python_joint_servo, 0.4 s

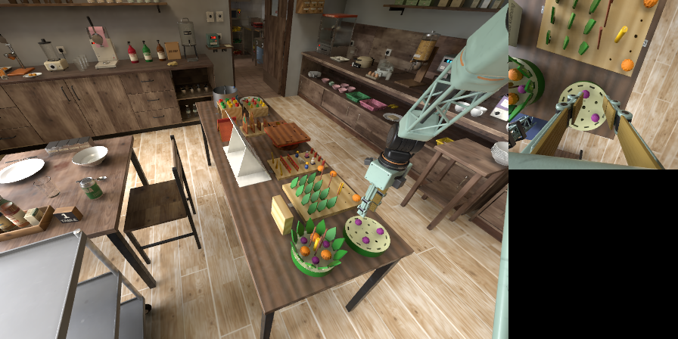R joints -16 45 102 0 35 -49, 783 210 104, -2 -1 -100, 90 -43 -1, 51. Torso joints 153. Base. Camera 48 261 788, 62 45 -64, 59 -80 0
arm.servo_j([-0.273, 0.779, 1.772, -0.005, 0.607, -0.854])
arm.gripper.move(0.051)
torso.move(0.153)
base.move(0.000, 0.000, 0.000)

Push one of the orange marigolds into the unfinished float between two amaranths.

arm.servo_j([-0.287, 0.894, 1.491, -0.002, 0.756, -1.124])
